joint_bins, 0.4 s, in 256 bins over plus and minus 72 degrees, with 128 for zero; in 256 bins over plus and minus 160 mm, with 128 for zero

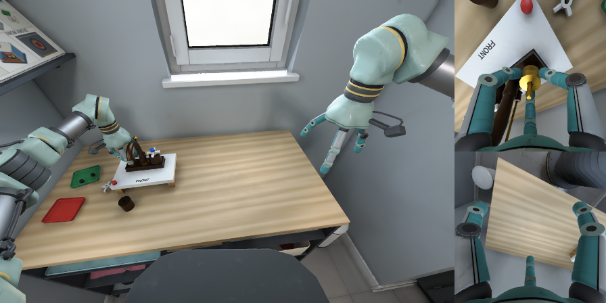R joints 105 54 -83 110 -123 133 100, 439 -282 322, 0 0 -100, 0 100 0, 142, tips 0 -82 147, 71 41 147, -71 41 147. L joints 77 43 -72 56 -137 111 65, 606 410 120, 0 -4 -100, 1 100 -4, 34, tips 0 25 146, 21 -13 146, -21 -12 146. Torso joints 428. Base. Camera 109 -1 627, 72 -1 -69, -1 -100 0

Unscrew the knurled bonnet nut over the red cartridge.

128 128 128 128 128 128 128 255 128 128 128 128 128 128 128 128 128 128 128 128 128 129 127 126 28 128 122 126 120 133 125 135 132 125 128 128 128 128
